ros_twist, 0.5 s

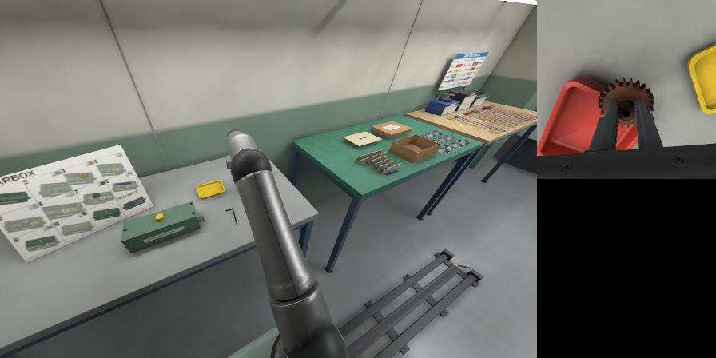R 733 -97 81, 14 -6 -99, 38 92 0, 18. Base. Camera 10 112 651, 70 -35 -62, -45 -90 0

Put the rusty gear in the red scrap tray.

twist: {linear: {x: 0.047, y: -0.139, z: -0.020}, angular: {x: 0.00, y: 0.00, z: 0.00}}
gripper: {position: 0.000}
cmd_vel: {linear: {x: 0.000, y: 0.000}, angular: {z: 0.000}}
